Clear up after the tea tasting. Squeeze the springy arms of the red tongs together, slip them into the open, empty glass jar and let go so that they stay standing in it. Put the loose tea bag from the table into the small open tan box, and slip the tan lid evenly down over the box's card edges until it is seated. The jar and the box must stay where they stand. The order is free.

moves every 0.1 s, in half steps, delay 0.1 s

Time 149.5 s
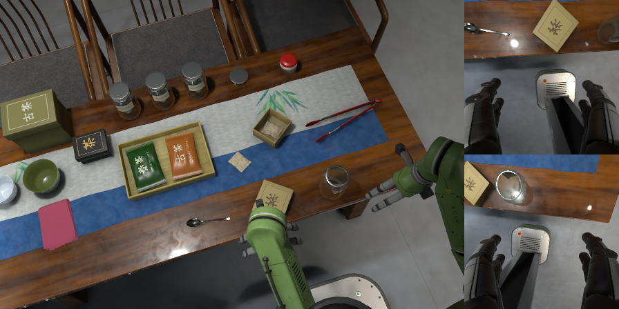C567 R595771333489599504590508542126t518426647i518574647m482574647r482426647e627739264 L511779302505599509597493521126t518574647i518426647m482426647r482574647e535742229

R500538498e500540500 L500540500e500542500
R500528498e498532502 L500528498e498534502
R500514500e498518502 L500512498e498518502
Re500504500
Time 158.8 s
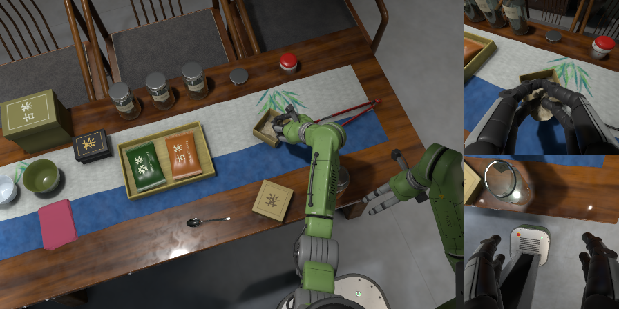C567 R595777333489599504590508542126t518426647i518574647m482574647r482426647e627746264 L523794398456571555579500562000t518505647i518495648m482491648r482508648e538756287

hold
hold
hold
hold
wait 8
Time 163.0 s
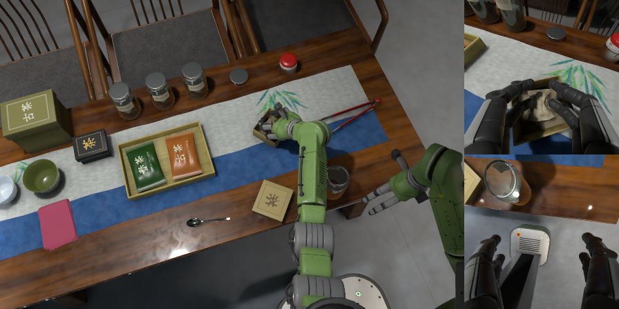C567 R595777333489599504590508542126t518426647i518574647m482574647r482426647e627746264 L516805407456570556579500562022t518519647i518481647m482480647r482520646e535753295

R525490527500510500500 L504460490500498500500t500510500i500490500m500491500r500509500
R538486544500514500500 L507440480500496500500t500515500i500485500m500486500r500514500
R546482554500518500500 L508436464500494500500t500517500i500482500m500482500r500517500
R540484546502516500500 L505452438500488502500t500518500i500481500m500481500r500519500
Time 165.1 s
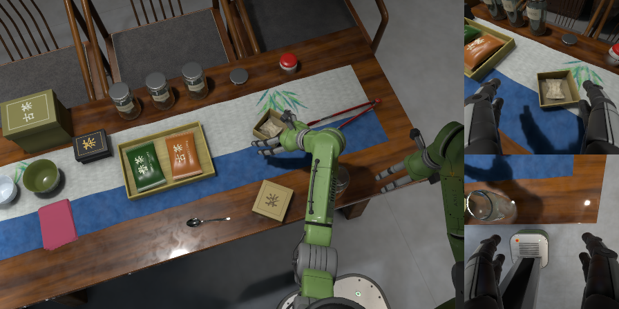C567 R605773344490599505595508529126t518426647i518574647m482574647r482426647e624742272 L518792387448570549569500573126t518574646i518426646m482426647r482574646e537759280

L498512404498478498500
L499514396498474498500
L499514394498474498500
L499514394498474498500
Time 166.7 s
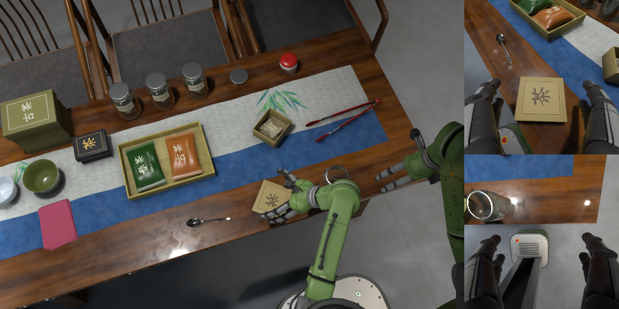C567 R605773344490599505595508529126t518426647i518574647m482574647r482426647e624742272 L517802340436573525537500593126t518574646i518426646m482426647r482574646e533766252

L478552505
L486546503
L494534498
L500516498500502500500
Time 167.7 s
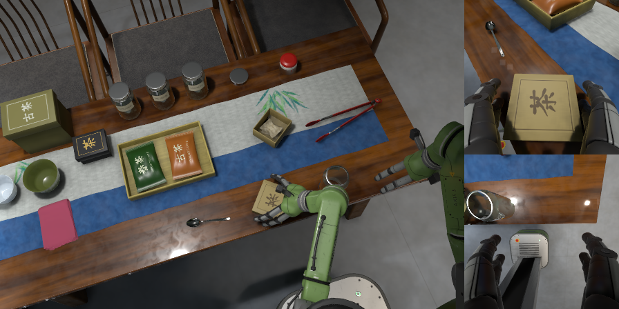C567 R605773344490599505595508529126t518426647i518574647m482574647r482426647e624742272 L513813341437573525537500593126t518574647i518427647m482426647r482573647e532768251

Lt500489500i500512500m500510500r500488500
Lt500492500i500504500m500509499r500496500
Lt500494500i500505500m500500499
Lt500505501i500503501m500503501r500495501
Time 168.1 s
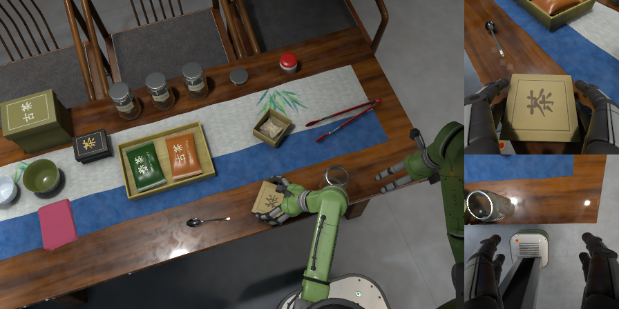C567 R605773344490599505595508529126t518426647i518574647m482574647r482426647e624742272 L513813341437573525537500593104t518559647i518439647m482439647r482562646e532768251

L500498498t500503501i500509501m500507502r500489501
Lm500509502
Lt500495500i500509500m500512501r500487501
Li500506500
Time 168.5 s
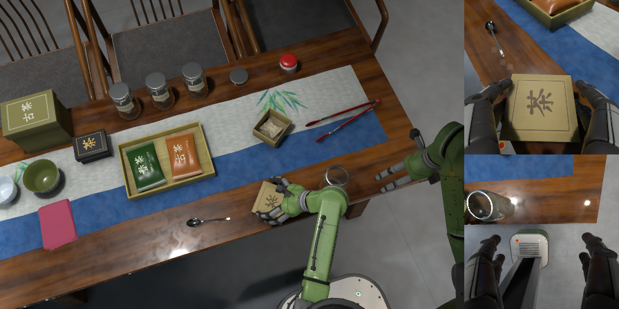C567 R605773344490599505595508529126t518426647i518574647m482574647r482426647e624742272 L513813341437573525537500593099t518562648i518447648m482438647r482559647e532768251

hold
hold
Lr500489501
L500494498
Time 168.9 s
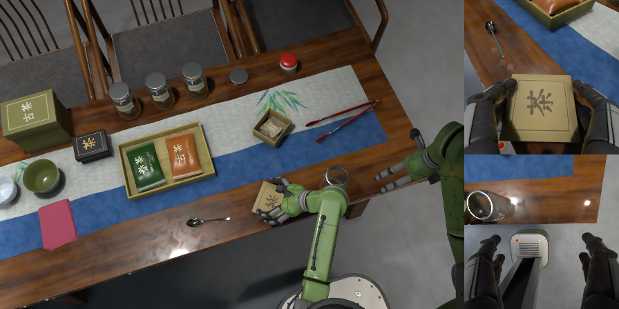C567 R605773344490599505595508529126t518426647i518574647m482574647r482426647e624742272 L513813341437573525537500593090t518557648i518452648m482439646r482559647e532768251

L500476498
L500454500t500501499i500491499m500505500r500498500
L504430508t500499499r500497500
L509416518500502500500m500506500
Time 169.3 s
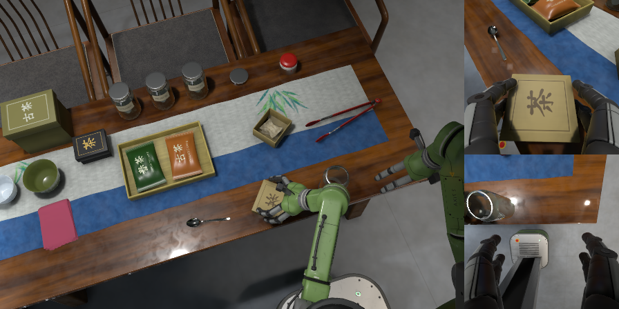C567 R605773344490599505595508529126t518426647i518574647m482574647r482426647e624742272 L513807342437573526538500593093t518558647i518448647m482439646r482560646e533767252

L520414541500506500500m500507501r500495501
L529422559500510500500m500508501r500493501
L535436576500512500500m500508501
L538452582500512500500m500509501r500492501
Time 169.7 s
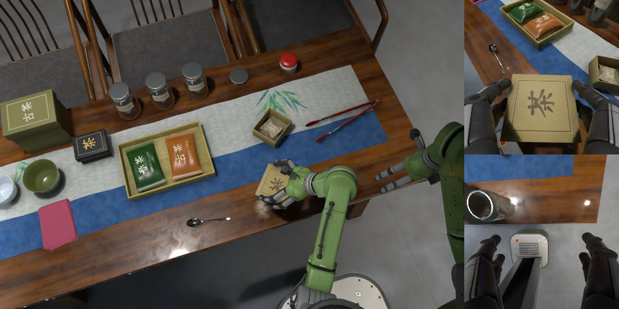C567 R605773344490599505595508529126t518426647i518574647m482574647r482426647e624742272 L518789352439573529543500590097t518556647i518443647m482440646r482561646e536762264

L542470590500514500500r500491501
L544488592502516500500m500510501r500490501
L542514590502516500500r500489501
L540532584502514498500m500511502r500489501
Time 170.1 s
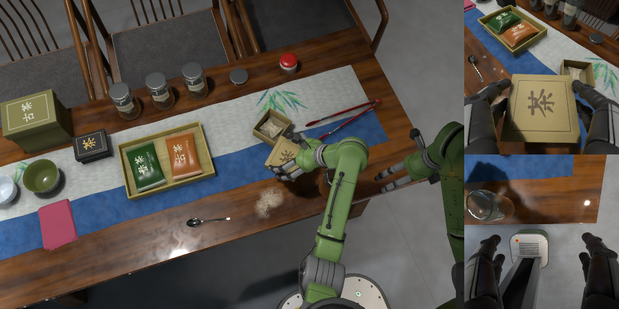C567 R605773344490599505595508529126t518426647i518574647m482574647r482426647e624742272 L526785372441573535551501586097t518556647i518443647m482440646r482561646e542756280

L537540576502514498500m500512502r500488501
L531538563502512498500r500488501
L522530545502510498500m500513501r500487501
L515520527502508498500m500514501
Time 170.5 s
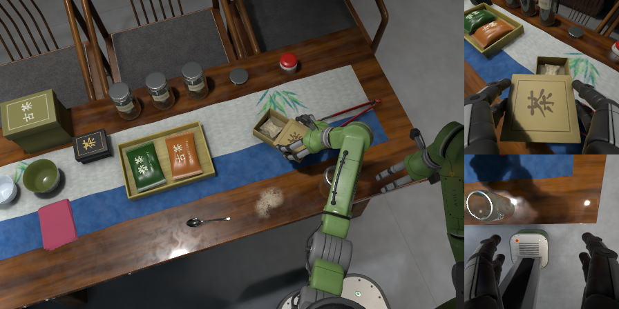C567 R605773344490599505595508529126t518426647i518574647m482574647r482426647e624742272 L533792388444573539558501582097t518556647i518443647m482440646r482560646e545752291

L507512512r500486502
Lm500515502r500485502
L500500500
L500500500m500516502r500484502
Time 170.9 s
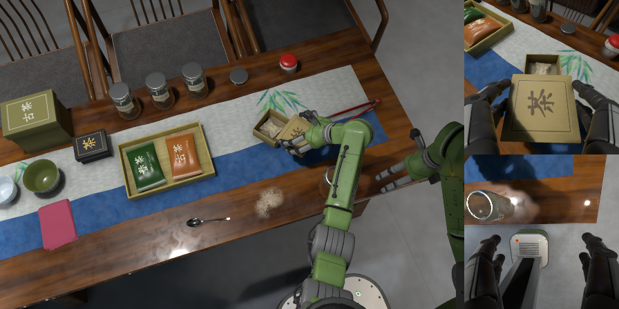C567 R605773344490599505595508529126t518426647i518574647m482574647r482426647e624742272 L535795391445573541560500580097t518556647i518443647m482440646r482560646e546751292

Lr500484502
Lm500517501r500483501
Lm500518501r500482501
hold
L496498500r500481501
L484500509500500498500m500519501
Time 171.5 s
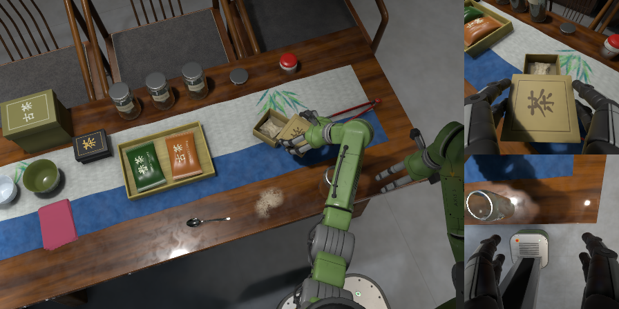C567 R605773344490599505595508529126t518426647i518574647m482574647r482426647e624742272 L535795391446573541560500580097t518556647i518443647m482440646r482560646e546751292

L469500519500500496500r500480501
L453500530500500492500m500520501
L440502539500500490500
L436500545502498490500m500521501r500479501
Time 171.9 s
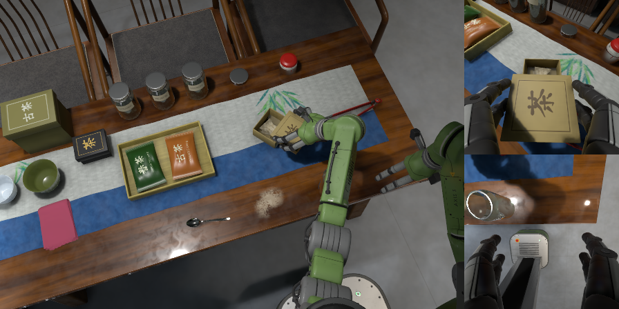C567 R605773344490599505595508529126t518426647i518574647m482574647r482426647e624742272 L527795397448575541560498580097t518556647i518443647m482441646r482559646e541749297

L438502541500498492500
L448506534500500492500m500522501r500478501e475486531
L461512524
L479520511502500496500m500523501r500477501
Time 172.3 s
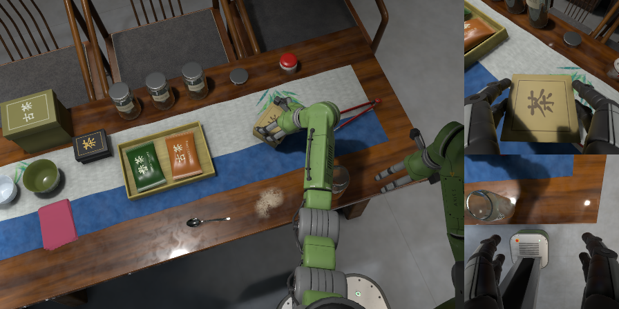C567 R605774344490599505595508529126t518426647i518574647m482574647r482426647e624743272 L515797405452578540559494581097t518556647i518443647m482441646r482559646e536745303

L494516504
L498516496m500524501r500476501
L500508498
L502506498m500525501r500475501
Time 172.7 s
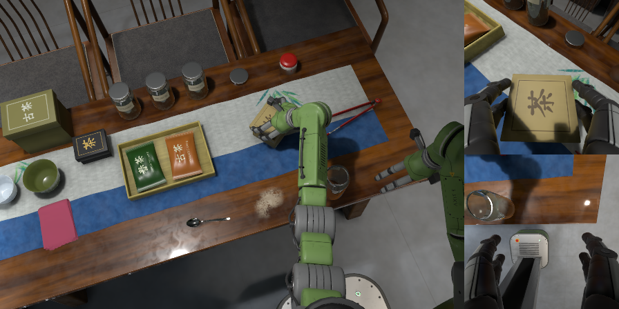C567 R605773344490599505595508529126t518426647i518574647m482574647r482426647e624742272 L513801406453578541559493581097t518556647i518443647m482441646r482559646e536745304

L504502498500502502500
L508500498m500526500r500474501
L510500498500500504500
L508500498500500506500
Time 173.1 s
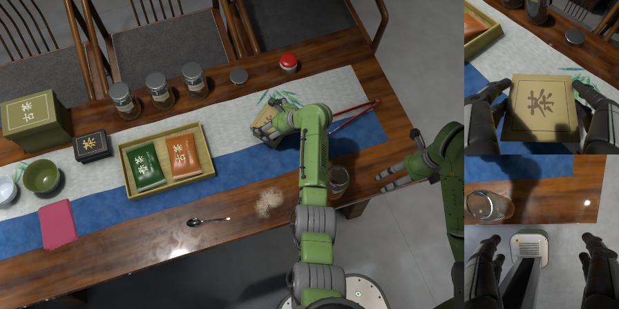C567 R605773344490599505595508529126t518426647i518574647m482574647r482426647e624742272 L515802407453578541559494580097t518556647i518443647m482441646r482559646e537745304

L504504498500500506500m500527500r500473501
L502506498500500508500
L502510498500500510500r500472501
L502512498500500508500m500528500
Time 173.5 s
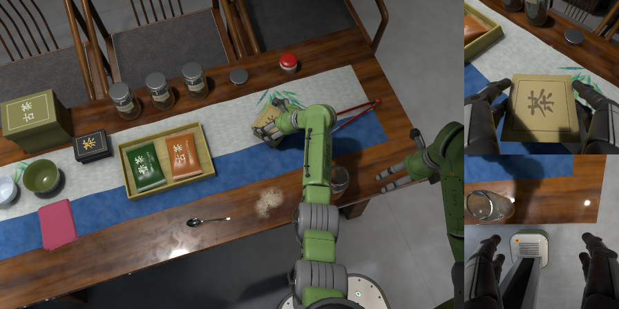C567 R605773344490599505595508529126t518426647i518574647m482574647r482426647e624742272 L515803407448575540559498580097t518556647i518443647m482441646r482559646e538744306

L500512498500500504500r500471501
L500512496
L500510496m500529500
L500510498r500469500
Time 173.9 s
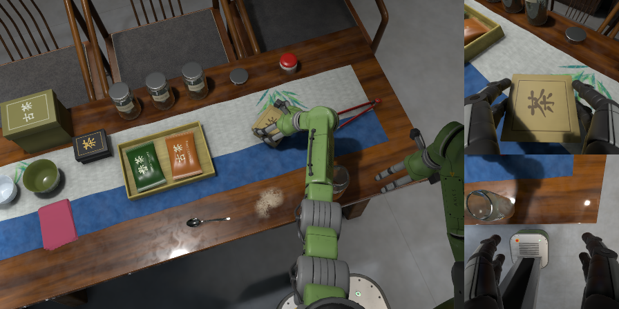C567 R605773344490599505595508529126t518426647i518574647m482574647r482426647e624742272 L516806407446574540559500580097t518556647i518443647m482441646r482560646e539743306

L498506498
L498502498m500530500r500468500
Lr500467500
Lm500531500
Lr500466499
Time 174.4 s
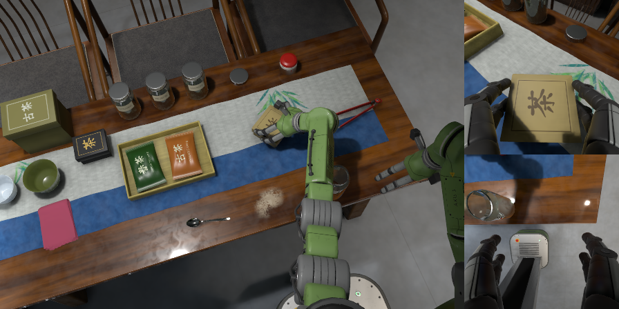C567 R605773344490599505595508529126t518426647i518574647m482574647r482426647e624742272 L516807407446574540559500580097t518556647i518443647m482440646r482560646e539743307

Lt500504500i500496500m500529501r500469501
Lt500510500i500491500m500523504r500475504
Lt500514500i500487500m500517506r500481506
Lm500515507r500483507
Li500494500m500513506r500485506
Lm500512504r500487504
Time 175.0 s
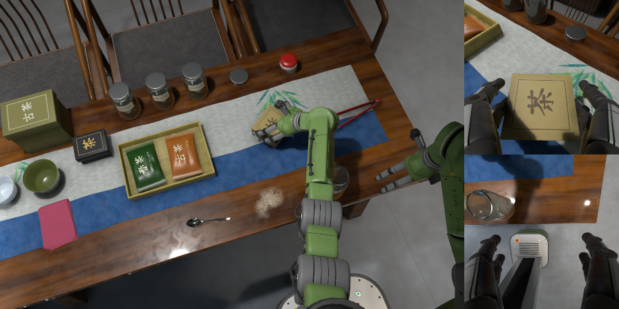C567 R605773344490599505595508529126t518426647i518574647m482574647r482426647e624742272 L516806407446574540560499580124t518570647i518430647m482439650r482560650e539743307

Lm500510503r500489502
Lm500509502r500491502
Lm500507502r500494501
Lm500506501r500496500
Lm500504500r500497500
Lm500502500r500499500
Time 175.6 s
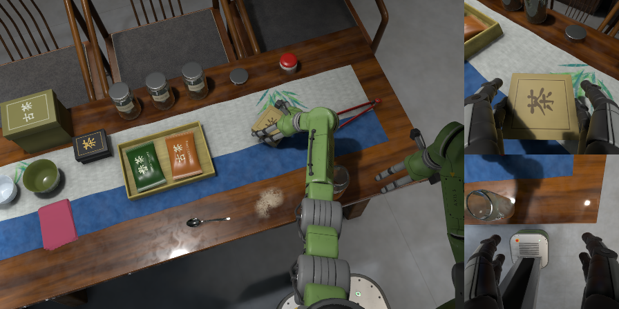C567 R605773344490599505595508529126t518426647i518574647m482574647r482426647e624742272 L516807407446574540560500580126t518571647i518429647m482438650r482562650e539742307

Lm500500499r500501499
L498498496m500498499r500502499
L500484494m500497499r500503499
L504464494m500495499r500504499
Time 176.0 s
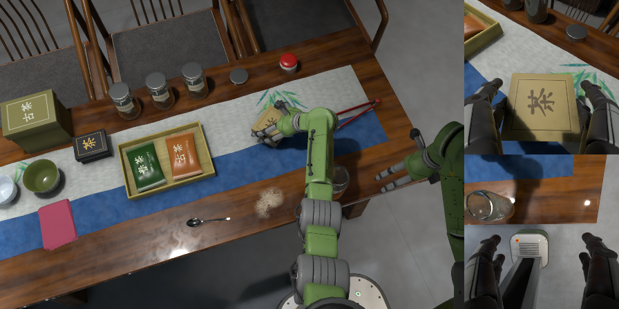C567 R605773345490599505595508529126t518426647i518574647m482574647r482426647e624742272 L516806407446574540560500580126t518571647i518429647m482436649r482564649e539743306

L506444492m500494498r500506498
L506428490m500494498r500506498
L504418492
L502416494
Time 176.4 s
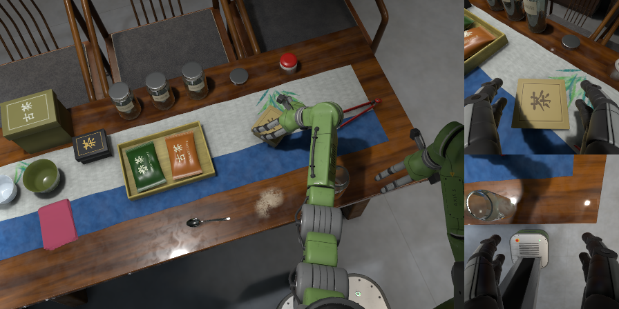C567 R605773344490599505595508529126t518426647i518574647m482574647r482426647e624742272 L517792405446574541560499580126t518571647i518429647m482430647r482570647e539744303

L502424496
L500436498498498502500
L498452498
L498464498
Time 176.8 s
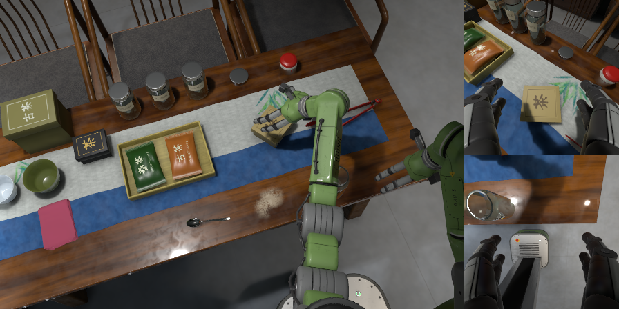C567 R605773344490599505595508529126t518426647i518574647m482574647r482426647e624742272 L518779405446574540559500580126t518571647i518429647m482429647r482571647e540741304

L498480498
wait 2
L500498498
hold
R498508498e500508502 L500508498e500512502
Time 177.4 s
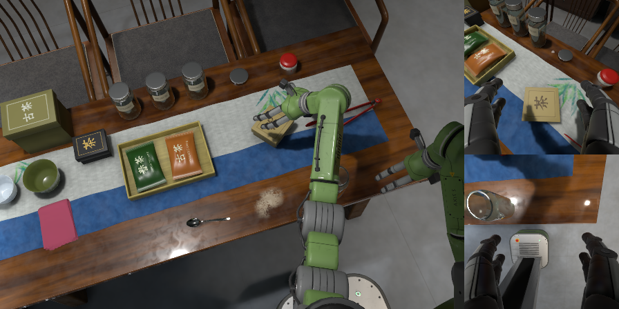C567 R605773344490599505595508529126t518426647i518574647m482574647r482426647e624742272 L518776405445574539559501581126t518571647i518429647m482429647r482571647e540740304

R498524498e500524502 L498524498e500528502
R500540498e500540502 L498540498e498542500
R500550498e500550502 L498548498e498548500
R500554498e500556502 L500554498e500550500
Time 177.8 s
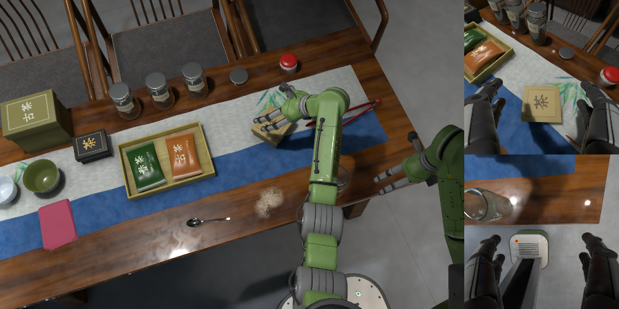C567 R605780344490599505595508529126t518426647i518574647m482574647r482426647e624750272 L517783405445574539559501581126t518571647i518429647m482429647r482571647e540748304

R498554498e500554502 L500554498e500548500
R498548498e500548502 L500548498e500546500
R498536498e500538502 L500536498e500542502
R500518498e500524502 L498518498e500528502
